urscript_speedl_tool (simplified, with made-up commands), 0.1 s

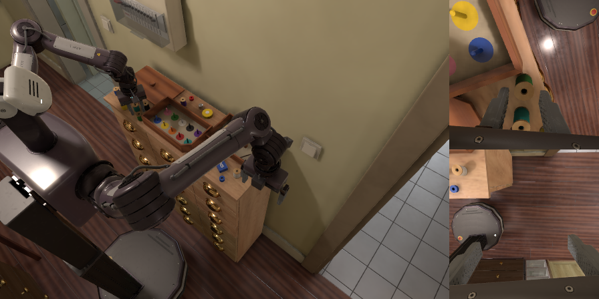R 90 808 410, 0 100 0, 81 0 -59, 110. L -411 1025 917, 0 100 0, -92 0 -40, 38. Base. Camera 1087, -2 83 56, 100 2 0

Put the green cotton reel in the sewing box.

right: speedl(in_tool([0.000, 0.000, 0.000, 0.00, 0.00, 0.00]), a=5)
right: rq_move(0)
left: speedl(in_tool([0.004, 0.007, 0.084, 0.00, 0.00, 0.00]), a=5)
left: rq_move(166)
set_base([0.000, 0.000, 0.00])
